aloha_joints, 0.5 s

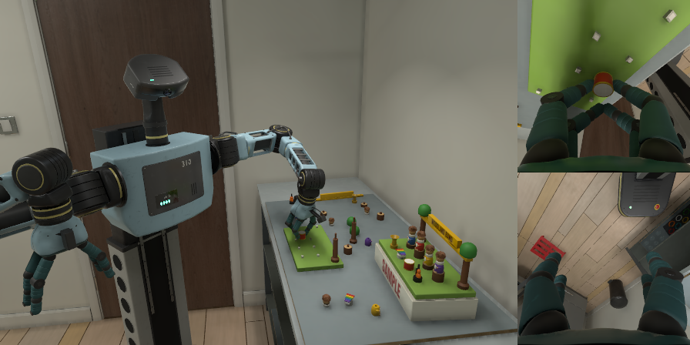R joints 115 101 -84 134 -71 115 127, 280 -370 270, 0 0 -100, 0 100 0, 112, tips 19 -66 131, 19 66 131, -19 66 131, -19 -66 131. L joints 98 91 -114 128 -93 94 -64, 276 369 71, -31 7 -95, -20 -98 -1, 20, tips 19 17 130, 19 -19 131, -19 -6 127, -19 6 127. Torso joints 672. Base. Camera 926 -560 652, -63 71 -30, 76 65 -5
[1.708, 1.595, -1.990, 2.231, -1.622, 1.643, -1.119, 0.18, 0.019, 0.017, 0.130, 0.019, -0.019, 0.131, -0.019, -0.006, 0.127, -0.019, 0.006, 0.127, 2.009, 1.765, -1.460, 2.338, -1.236, 2.013, 2.214, 1.00, 0.019, -0.066, 0.131, 0.019, 0.066, 0.131, -0.019, 0.066, 0.131, -0.019, -0.066, 0.131, 0.672, 0.000, 0.000, 0.000]

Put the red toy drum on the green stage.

[1.675, 1.433, -1.991, 2.236, -1.629, 1.597, -1.145, 0.05, 0.019, 0.003, 0.125, 0.019, 0.005, 0.121, -0.019, 0.004, 0.122, -0.019, -0.004, 0.122, 2.010, 1.768, -1.459, 2.339, -1.234, 2.013, 2.214, 1.00, 0.019, -0.066, 0.131, 0.019, 0.066, 0.131, -0.019, 0.066, 0.131, -0.019, -0.066, 0.131, 0.672, 0.000, 0.000, 0.000]
